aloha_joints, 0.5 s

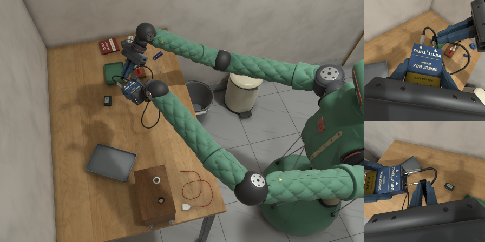R joints 73 32 -27 73 -112 89 -20, 1029 -337 300, 53 48 -70, 68 -74 1, 11. L joints 108 9 -96 68 -84 47 15, 990 -238 295, 49 -55 -68, -74 -67 0, 70. Torso joints 479. Camera 882 631 1457, -6 -51 -86, -99 10 1
[1.880, 0.152, -1.682, 1.190, -1.466, 0.812, 0.264, 0.63, 1.270, 0.563, -0.475, 1.275, -1.946, 1.551, -0.347, 0.10, 0.479]

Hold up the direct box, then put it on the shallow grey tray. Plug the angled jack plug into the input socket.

[1.880, 0.153, -1.682, 1.191, -1.467, 0.811, 0.265, 0.54, 1.251, 0.570, -0.473, 1.327, -1.941, 1.544, -0.338, 0.00, 0.479]
